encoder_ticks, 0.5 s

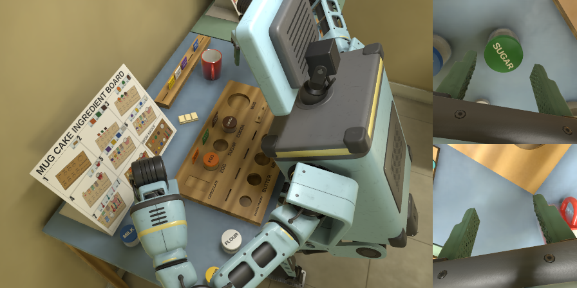R joints 154 63 -99 125 -68 97 110, 400 -277 144, 1 1 -100, 73 68 1, 64. L joints 123 69 -76 120 97 -101 -4, 434 337 79, 0 -1 -100, -82 -57 1, 64. Torso joints 321. Base. Camera 143 640 941, 22 -54 -81, -93 -37 -1
3795,2762,924,3469,1275,3149,3294,64,3442,2838,1182,3410,3154,893,1998,64,321,0,0,2048

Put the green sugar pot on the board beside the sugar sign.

3804,2812,916,3453,1262,3183,3416,64,3442,2837,1182,3410,3154,893,1999,64,321,0,0,2048
